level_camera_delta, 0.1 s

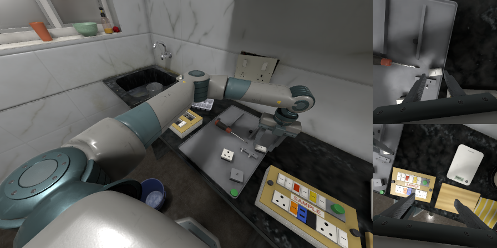R 529 299 31, 0 100 0, 84 0 -55, 128. L 360 489 343, 0 100 0, 89 0 -46, 58. Base. Camera 1388, 0 71 71, 100 0 0

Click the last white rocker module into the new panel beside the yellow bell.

R500500500 L502510499499500500500 B500500500
